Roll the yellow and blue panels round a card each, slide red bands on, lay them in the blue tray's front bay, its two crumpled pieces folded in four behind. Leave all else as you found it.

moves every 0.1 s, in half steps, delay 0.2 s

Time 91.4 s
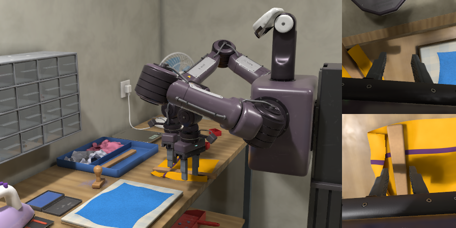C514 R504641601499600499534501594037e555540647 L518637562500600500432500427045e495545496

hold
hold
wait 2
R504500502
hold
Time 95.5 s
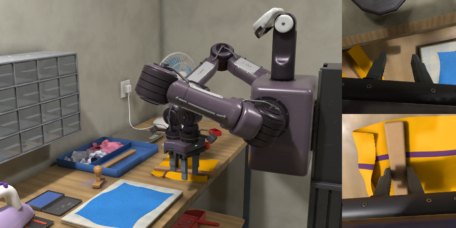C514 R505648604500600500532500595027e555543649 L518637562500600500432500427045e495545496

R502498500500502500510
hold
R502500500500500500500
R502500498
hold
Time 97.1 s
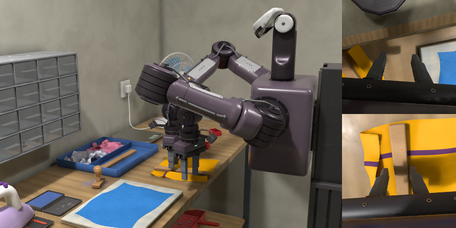C514 R502641603500600500534500594037e554540646 L518637562500600500432500427045e495545496

R448500476500508500500
R462500483500506500500
R479498490500504502500
R492498495
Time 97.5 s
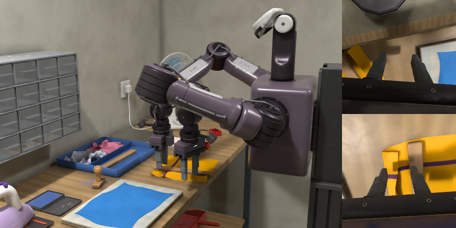C514 R491641598501600500540500592041e548542638 L518637562500600500432500427045e495545496

hold
hold
hold
L505500508
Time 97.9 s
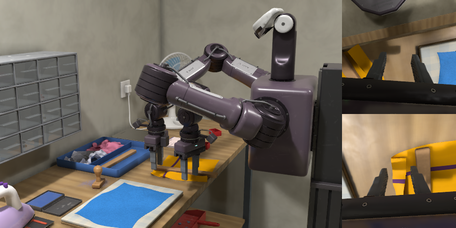C514 R489641597500600500541500591041e547543637 L518637562500600500432500427045e495545496

L509504517
L517506533
L522510546e492520553
L524512552e487548563
L525512554500502500500e485564561
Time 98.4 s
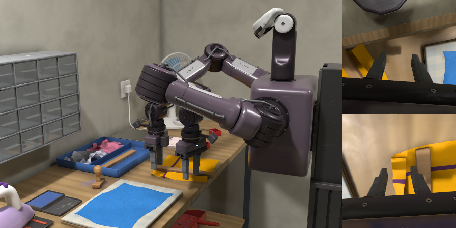C514 R489641597500600500541500591041e547543637 L520638567500600500432500427045e494547504

L524512552e491560559
L522510548e499546554
L517508537e504530542
L512504521
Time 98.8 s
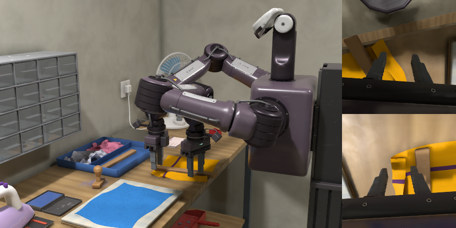C514 R489641597500600500541500591041e547542637 L525641579500600500431500427045e492558517

L507500509
hold
hold
hold
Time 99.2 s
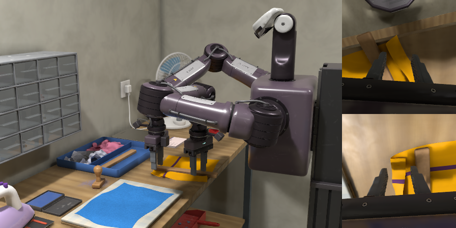C514 R489641597500600500541500591041e547543637 L527642584500600500431500427045e493560521

L502500498500506500500
L502500500500510500500e502486498
L502498500500516500500e506470499
L504498498500524500500e510460499
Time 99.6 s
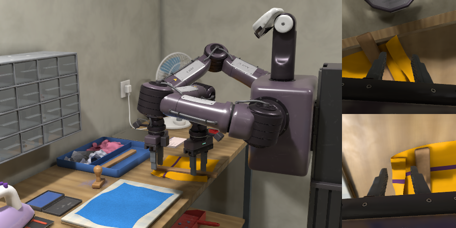C514 R489641597500600500541500591041e547543637 L527642584500600500429500430045e493559521

L504498498500532500500e510462499
L504498498500536500500e512462501
L502498500500536500500e514460501
R502500500 L502498500500536500500e514464501
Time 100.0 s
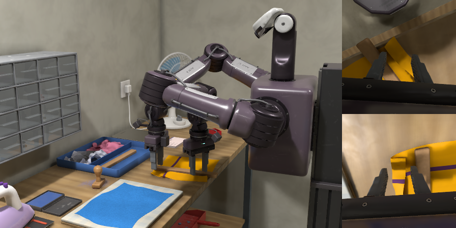C514 R489641597500600500541500591041e547542637 L527642584500600500415500448045e496550521

L504496498500536500500
L504498498502536500500
L504498498502536500500
L502498500500536500500e506488501
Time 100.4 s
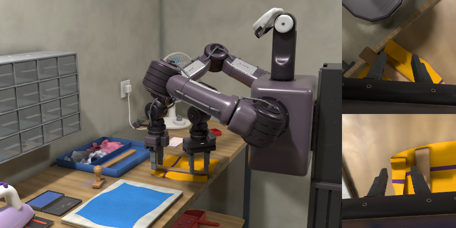C514 R489641597500600500541500591041e547543637 L528641584501600501404501473045e498545521

L502498500500536500500
L504498500500536502500
L504498498500536502500
L504498498500536500500
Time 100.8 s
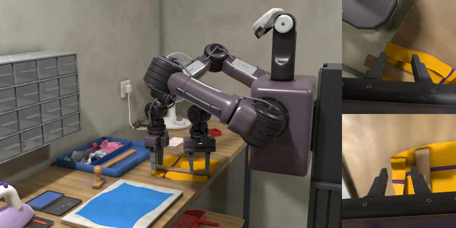C514 R489641597500600500541500591041e547543637 L528641584500600501400500501045e499542521

L502498500500536500500
L502498500500536500500
L504498498500536500500e506488501
L504498498500536500497
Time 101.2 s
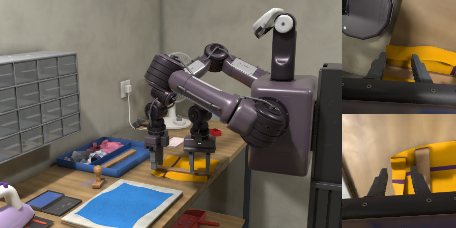C514 R489641597500600500541500591041e547543637 L528641584500600500404500529045e500541522

L504498498500536500500
L502498500500536500497
L502498500500536500497
L502500500500536500500
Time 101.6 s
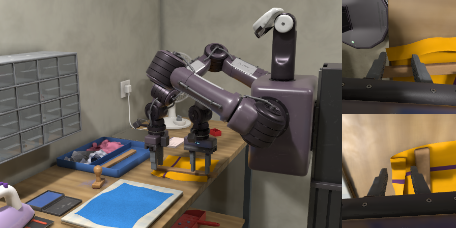C514 R489641597500600500541500591041e547543637 L529641583501600500416501554045e501539522

L502502500500536500500
L500500500500534500500e508488501
L500500498500534500500
L502500498500536500500
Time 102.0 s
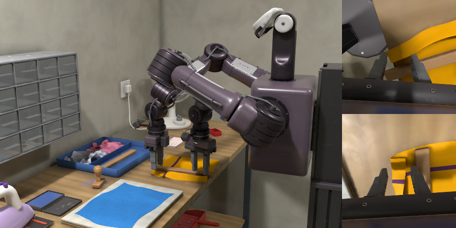C514 R489641597500600500541500591041e547543637 L528641584501600500434501575042e502537523

L500500500500536500500
L500500500502536500500
L502500500502536502500
L502500498500536502500
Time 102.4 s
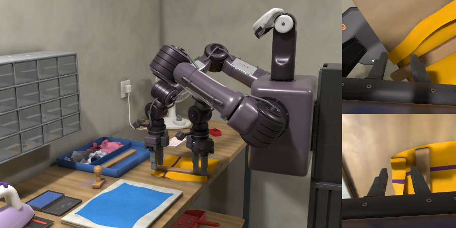C514 R489641597500600500541500591041e547543637 L528641584501600500457501590042e504535523

L502500500500536500500
L500502500500536500500e508490503
L500502500500536500500
L502500500500536500500
